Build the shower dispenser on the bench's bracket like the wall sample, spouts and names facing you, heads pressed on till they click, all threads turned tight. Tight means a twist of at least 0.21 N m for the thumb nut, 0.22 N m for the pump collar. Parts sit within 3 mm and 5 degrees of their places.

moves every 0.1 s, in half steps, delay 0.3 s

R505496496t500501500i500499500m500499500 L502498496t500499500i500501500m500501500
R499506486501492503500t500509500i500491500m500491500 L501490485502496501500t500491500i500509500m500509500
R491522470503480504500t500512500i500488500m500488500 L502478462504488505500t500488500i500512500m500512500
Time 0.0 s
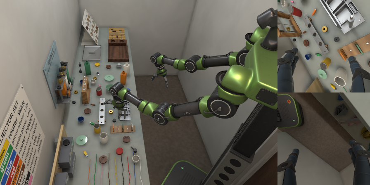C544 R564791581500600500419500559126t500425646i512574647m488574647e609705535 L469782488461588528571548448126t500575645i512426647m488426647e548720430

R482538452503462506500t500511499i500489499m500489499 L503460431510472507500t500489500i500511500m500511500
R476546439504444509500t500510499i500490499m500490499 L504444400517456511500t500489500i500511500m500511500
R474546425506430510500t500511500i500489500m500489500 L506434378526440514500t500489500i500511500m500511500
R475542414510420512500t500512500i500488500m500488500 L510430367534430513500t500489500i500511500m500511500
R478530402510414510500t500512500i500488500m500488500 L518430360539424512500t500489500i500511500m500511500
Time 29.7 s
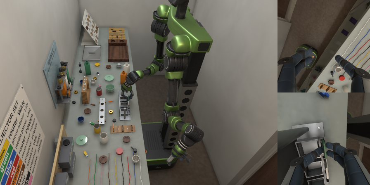C544 R495813552513599501599487508008t500490643i512515647m488515646e561769618 L568770387500600500415500448059t500539645i512462647m488462647e570764466

R497488501t500489504m500500501
R497464501t500489504
R496440498t500490503
R496422491t500502500
R489418474t500506499
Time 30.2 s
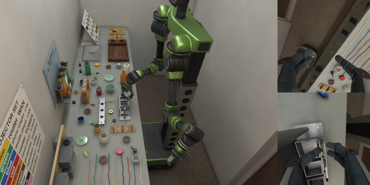C544 R495811552513599501599487508019t500479646i512516647m488516647e561769617 L568770387500600500415500448059t500539645i512462647m488462647e570764466

R479422450
R466426419t500499499i500504500m500504500
R454430391
R446436367499498502500
R442442354
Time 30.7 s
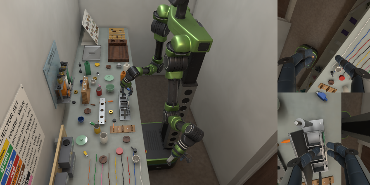C544 R492796545512599501599488508017t500482646i512516647m488516647e553770609 L568770387500600500415500448059t500539645i512462647m488462647e570764466

R443452347i500501500
R446462342
R451476338
R456490336498500504500
R462508337
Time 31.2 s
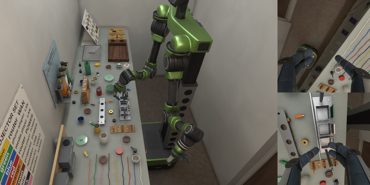C544 R480785514512599501599488509024t500479645i512520647m488520647e535765583 L567770387500600500415500448059t500539645i512462647m488462647e570764466

R467524342497498505500
R475538360497498505500
R483550391
R491560427
R494568460
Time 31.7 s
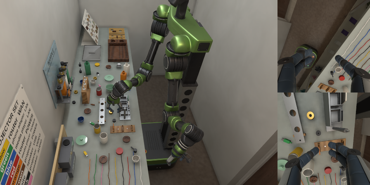C544 R472788485510599502599489509024t500479645i512520647m488520647e525752559 L567770387500600500415500448059t500539645i512462647m488462647e570764466

R498572483
R502568496
R502554501
R504534502499500502500
R502518501
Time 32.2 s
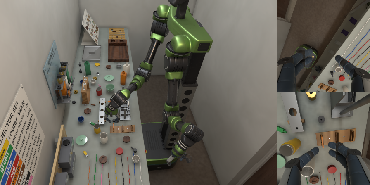C544 R471800475509600501599491510024t500479645i512520647m488520647e523748553 L567770387500600500415500448059t500539645i512462647m488462647e570764466

hold
hold
hold
hold
R503518504
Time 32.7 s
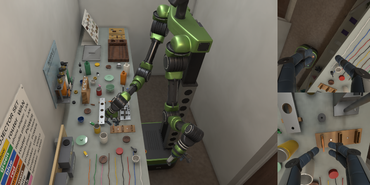C544 R471805475509600501599491510024t500479645i512520647m488520647e524748553 L567770387500600500415500448059t500539645i512462647m488462647e570764466

R501534503
R501544503
R501538503
R501524503
hold
hold
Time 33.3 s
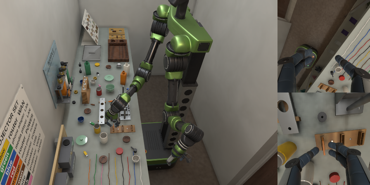C544 R470812475509600501599491510024t500479645i512520647m488520647e523748553 L567770387500600500415500448059t500539645i512462647m488462647e570764466

Rt500504500i500496500m500495500
Rt500505500i500495500m500494500
Rt500505500i500495500m500494500
Rt500505500i500495500m500494499
Rt500505500i500495500m500494499
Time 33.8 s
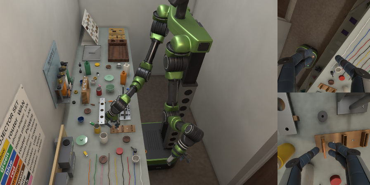C544 R470812475509600501599491510018t500482645i512517647m488516647e523748553 L567770387500600500415500448059t500539645i512462647m488462647e570764466

Rt500505500i500495500m500494500
Rt500505500i500494500m500495500
Rt500505500i500494500m500495500
Rt500500499i500494500m500500499
Rt500507497i500495498m500494498
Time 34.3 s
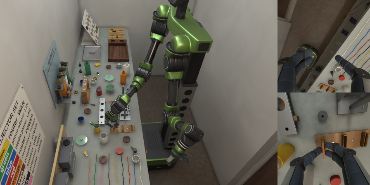C544 R470812475509600501599491510004t500489646i512510647m488509647e523748553 L567770387500600500415500448059t500539645i512462647m488462647e570764466

Rt500519490i500487493m500485493
Rt500529482i500479488m500477488
Rt500531480i500476486m500475486
Rt500529481
hold
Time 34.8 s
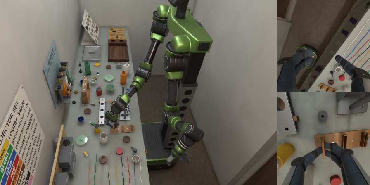C544 R470813475509600501599491510000t500491644i512507647m488507647e523748553 L567770387500600500415500448059t500539645i512462647m488462647e570764466

Rm500474485
Rt500528482
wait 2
R501474503
R503450504499500502500
R514434508
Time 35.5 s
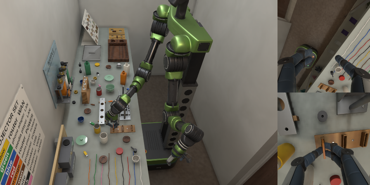C544 R471813475509600501599491510000t500492644i512507646m488507646e523748553 L567770387500600500415500448059t500539645i512462647m488462647e570764466

R531432514497500501500
R563432531497502501500
R593430547496502500500
R618434568496502500500
R630438583
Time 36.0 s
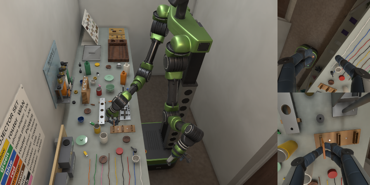C544 R474802477508600500599492510000t500492644i512507646m488507646e526751556 L567770387500600500415500448059t500539645i512462647m488462647e570764466

R625448601499500502500
R611460614
R581478616
R551498613503500499500
R515522608504498497500
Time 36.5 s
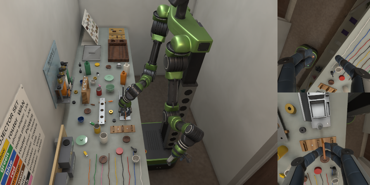C544 R497790492506600497599494509000t500492644i512507646m488507646e539762572 L567770387500600500415500448059t500539645i512462647m488462647e570764466

R490546604505498496500
R477562585505498496500
R478570563505498496500
R485568537t500528483i500475485
R492562519503500499500
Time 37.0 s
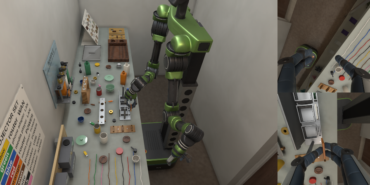C544 R501795513508600499599492510000t500492644i512507646m488507646e545768590 L567770387500600500415500448059t500539645i512462647m488462647e570764466

R498544508
R500526504
hold
R501504503
hold
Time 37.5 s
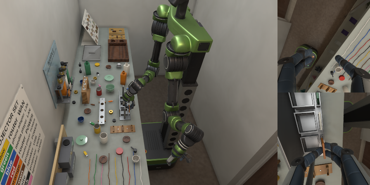C544 R499806517509600500599491510000t500492644i512507646m488507646e546769595 L567770387500600500415500448059t500539645i512462647m488462647e570764466

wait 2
R501506503499500497500
R501516503499500493500
R501524503
R501528503
R501526503
